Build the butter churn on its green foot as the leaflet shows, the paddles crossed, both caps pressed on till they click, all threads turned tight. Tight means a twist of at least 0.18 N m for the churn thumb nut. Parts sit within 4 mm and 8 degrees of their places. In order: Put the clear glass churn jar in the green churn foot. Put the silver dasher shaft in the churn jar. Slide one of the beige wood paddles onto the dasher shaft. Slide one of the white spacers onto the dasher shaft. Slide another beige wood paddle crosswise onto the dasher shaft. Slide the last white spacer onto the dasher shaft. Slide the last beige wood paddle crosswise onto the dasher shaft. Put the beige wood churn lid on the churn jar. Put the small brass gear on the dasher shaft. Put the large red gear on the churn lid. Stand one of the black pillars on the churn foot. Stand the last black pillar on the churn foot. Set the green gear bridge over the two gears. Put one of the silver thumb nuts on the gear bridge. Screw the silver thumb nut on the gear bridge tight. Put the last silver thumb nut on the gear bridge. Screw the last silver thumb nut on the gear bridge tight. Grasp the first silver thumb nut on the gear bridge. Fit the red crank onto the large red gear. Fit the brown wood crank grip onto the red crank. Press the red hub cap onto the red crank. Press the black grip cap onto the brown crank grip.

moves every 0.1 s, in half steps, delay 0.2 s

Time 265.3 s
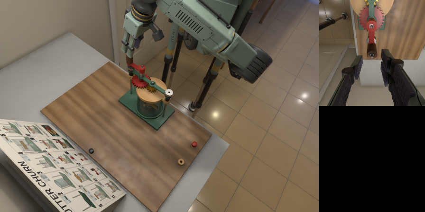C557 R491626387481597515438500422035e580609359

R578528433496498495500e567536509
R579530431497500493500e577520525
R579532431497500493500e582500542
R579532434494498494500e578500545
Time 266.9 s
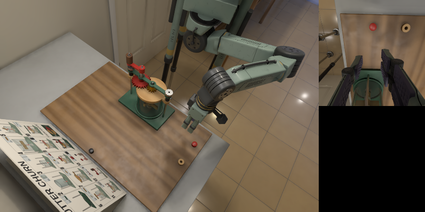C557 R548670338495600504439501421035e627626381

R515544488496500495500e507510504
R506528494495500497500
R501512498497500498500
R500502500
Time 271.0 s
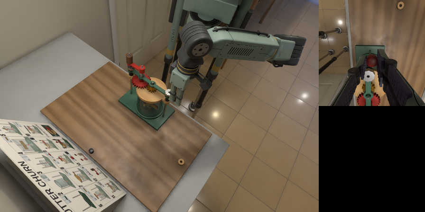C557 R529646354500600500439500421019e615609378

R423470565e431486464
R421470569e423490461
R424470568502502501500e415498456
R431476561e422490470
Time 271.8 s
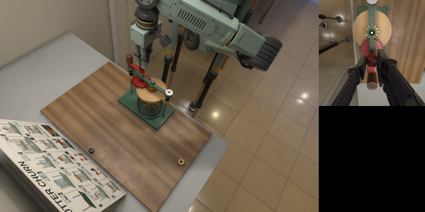C557 R499633381500600500438500422019e584602365

R495502504
hold
hold
hold
R504502498
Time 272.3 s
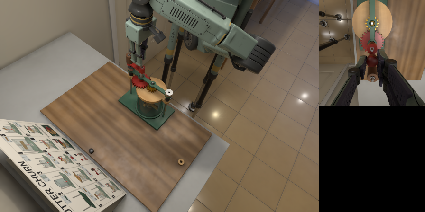C557 R496633383500600500438500422019e579603363

R507504497
R506506494
R506506494
R506506494
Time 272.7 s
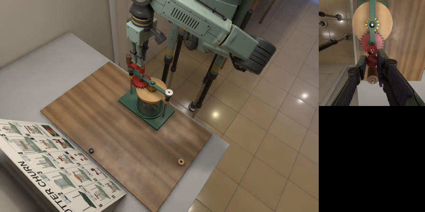C557 R497634382500600500438500422019e580603363

R506504494
R505506496
R505508496
R504508498
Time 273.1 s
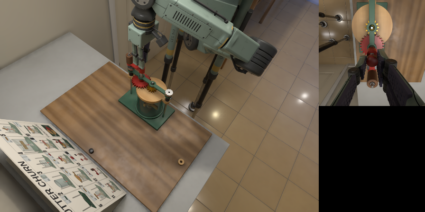C557 R498635381500600500438500422019e581605362

R501510498
R500510500
R500510500
hold
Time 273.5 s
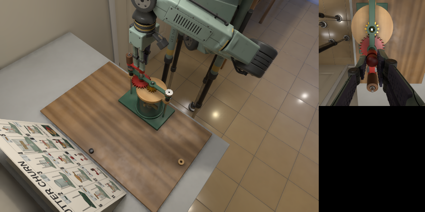C557 R499637381500600500438500422019e582606362

hold
hold
R500504500
R500506500
R500508500
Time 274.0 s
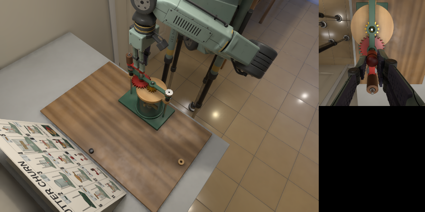C557 R499638381500600500438500422019e582606362

R500510500
R500512500
R501512498
hold
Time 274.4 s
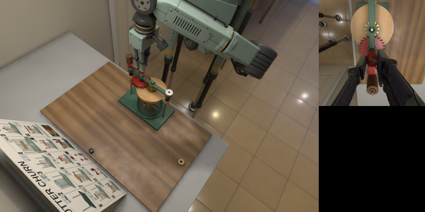C557 R499639381500600500438500422019e582607361

hold
R500508500
R500504500
R500500500
R500496500
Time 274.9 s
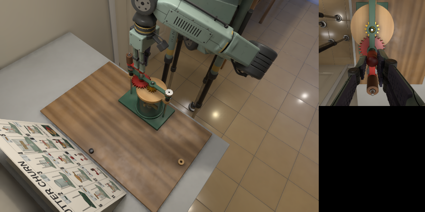C557 R499639381500600500438500422019e582607361

hold
hold
R500496500
hold
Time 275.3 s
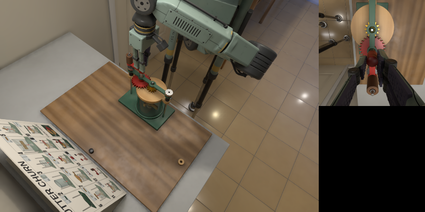C557 R499639381500600500438500422019e582607361

hold
R500500500
hold
hold
hold
R500498500500500500512
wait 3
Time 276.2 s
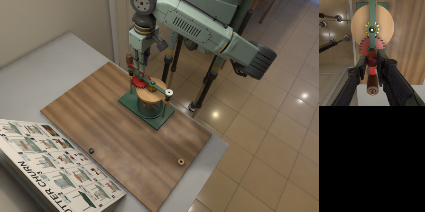C557 R499639381500600500438500422020e582607361

hold
R500486500
R499468497500498500500
R492460490500490500500
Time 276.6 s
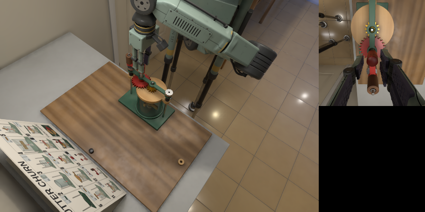C557 R499638381500600500438500422032e582607361

R483464478500482500500
R473478464500470500500e484472514
R466496453499460502500e480484506
R460518444497452501500e468510487
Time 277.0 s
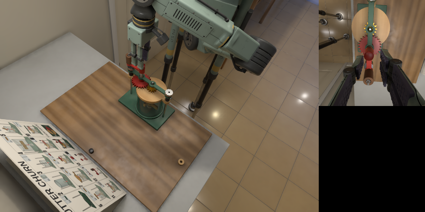C557 R497631378500600500444500417032e580603363

R456538439500450500500
R455554436500446500500
R455558436497446501500e468526480
R455562436497446501500e464538475
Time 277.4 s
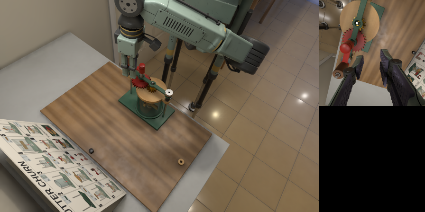C557 R489634367500600501474501404032e574603362

R454562438499446502500e465530480
R454562438499444502500e465520488
R452562437499446502500e463516491
R453564435499446502500
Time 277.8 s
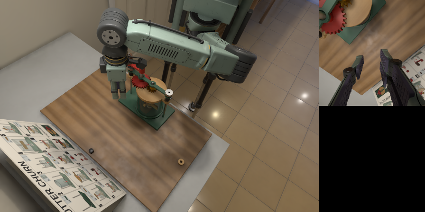C557 R479647353501600501514500401032e566609357

R453564435497444501500
R452564437497444501500
R452564437499446502500e450528492
R453564435499446502500e448528496
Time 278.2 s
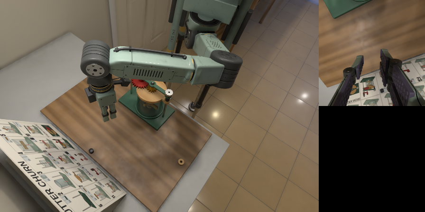C557 R471658341500600501547501412032e557613355

R454562438497446501500
R458562443497450501500
R464560452497458501500
R475552465499470502500
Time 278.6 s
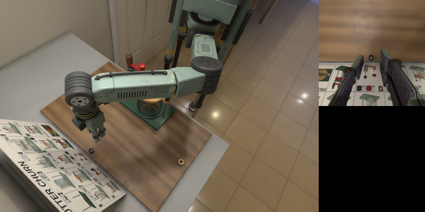C557 R460673326501600501581500442032e544620354

R486540482499484502500
R493524493
R497510498497498501500
R500502500
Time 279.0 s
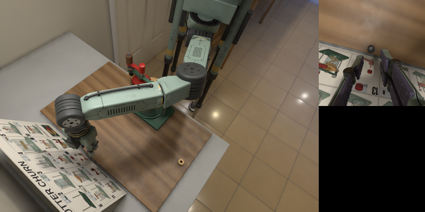C557 R454684318501600501592500462032e537627354

hold
hold
hold
hold
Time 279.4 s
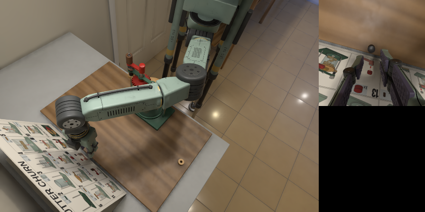C557 R454685318500600500593500463032e537628354

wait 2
R500512507e503496499
R504526512
R504536512
R504540509
R501534506
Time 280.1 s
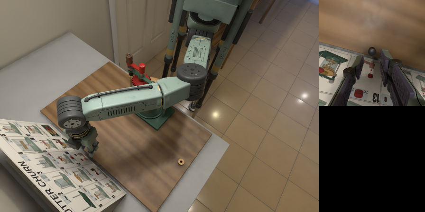C557 R454687319501600500593499463032e538627353

R501524503
R502512501
hold
hold
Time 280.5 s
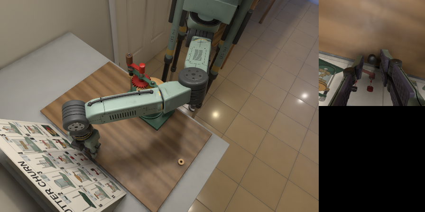C557 R455694321500600500593500463032e539631352

R500500500502500501477
hold
R500500500500500500500
hold
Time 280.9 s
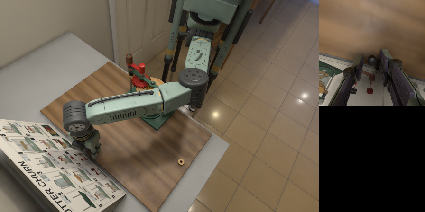C557 R455695321500600500593500463031e539631352

hold
hold
hold
hold
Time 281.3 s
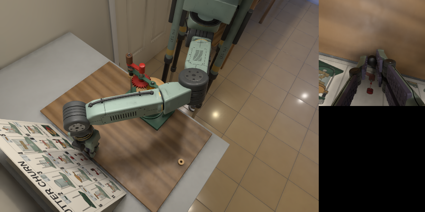C557 R455695321500600500593500463016e539631352

hold
hold
R503482507
R507460516500502500500e510472504
R515442536500504500500e527458505
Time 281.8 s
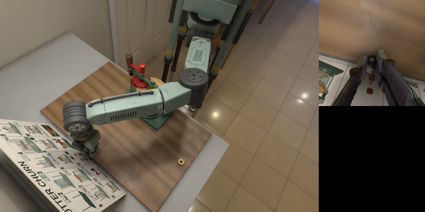C557 R455695321500600500593500463015e539631352

R525434554500508500500e542454505
R531430567500508500500e546454505
R534426573503508499500
R535426576504510498500e540476504
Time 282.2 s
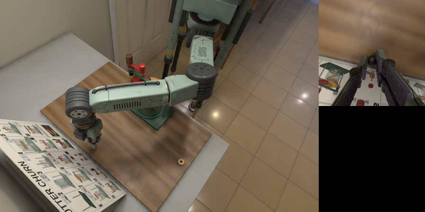C557 R458684328500600499592500460015e545624353

R535426576503510499500e536482504
R533428575501510498500e534472510
R534424578501510498500e533460516
R535428576501510498500e522476509
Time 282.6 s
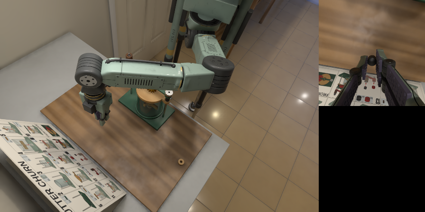C557 R465668344499600499589500454015e555617354

R535426576503510499500e518490505
R535426576503508499500
R534426573503508499500
R533426575501510498500
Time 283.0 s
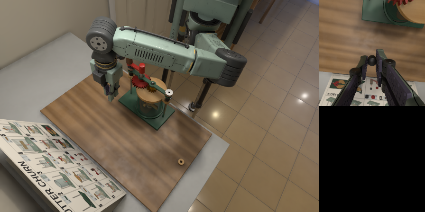C557 R473652360499600499585500447015e561611356

R533428575502510497500
R532430572502510497500e508462521
R529440563503508499500e508468521
R521462549503506499500e506480513
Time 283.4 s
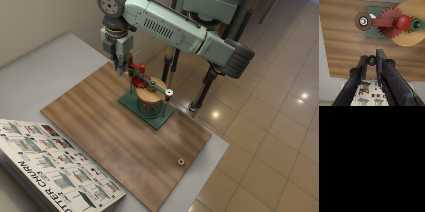C557 R480637376500600499581500442015e564604360

R515480536
R509490520501502498500
hold
hold
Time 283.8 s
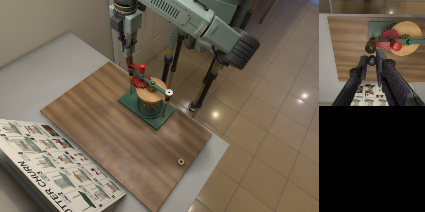C557 R485628387500600500579500438015e566599363

hold
R499502502
R502504504
R503506507
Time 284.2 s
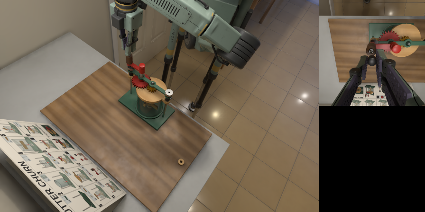C557 R486627388501600500578500438015e565599363

R503506507
R504506505
R504508505e499514490
R502508504e494522487
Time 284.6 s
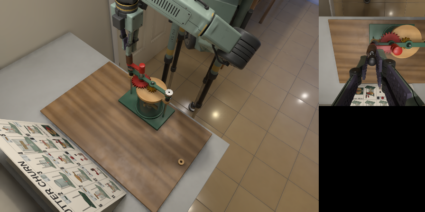C557 R486628389501600500578500438015e566599363

R501510503e491524485
R501510503500500500500e493518489
R502508501
R500508500
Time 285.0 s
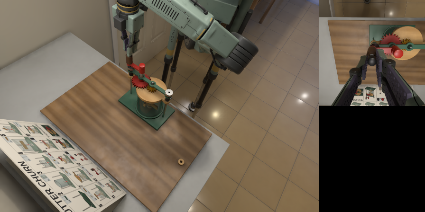C557 R487630390500600500578500438015e565603361

R500510500
R500508500
R500504500
hold
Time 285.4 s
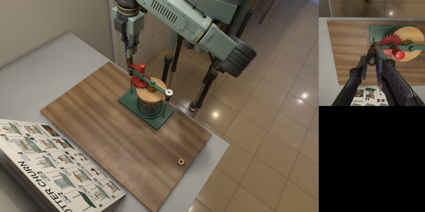C557 R487632390500600500578500438015e565604360

hold
R500502500
R500506500
R500508500
R500510500
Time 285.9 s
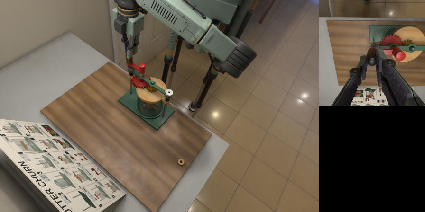C557 R487633390500600500578500438015e565604360

R500512500
R501512498
hold
hold
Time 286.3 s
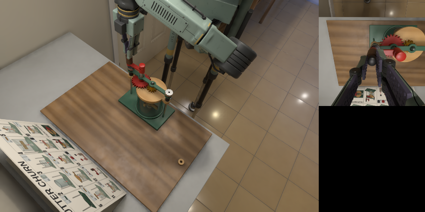C557 R487633390500600500578500438015e565605360

R501506498
R501502498
R500498500
R500494500
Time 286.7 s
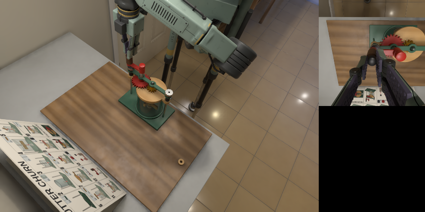C557 R487633390500600500578500438015e565605360

R500494500
hold
hold
R501498503
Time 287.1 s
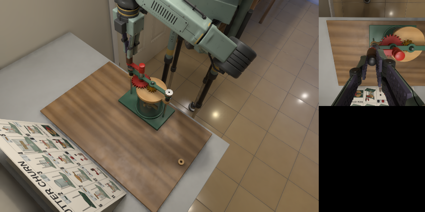C557 R487632390500600500578500438015e565605360

R502498504
hold
hold
hold
R500498500500500500512
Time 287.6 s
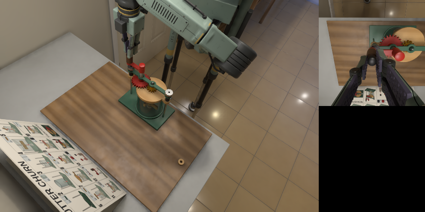C557 R487632390500600500578500438015e565605360

hold
hold
hold
hold
hold
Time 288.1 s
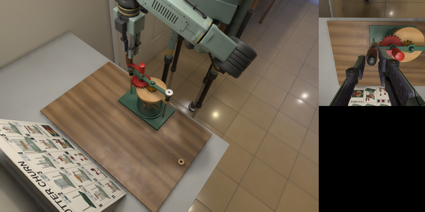C557 R487632390500600500578500438028e565604360

R500490500500500500532
R500472500
R504460505
R508460510
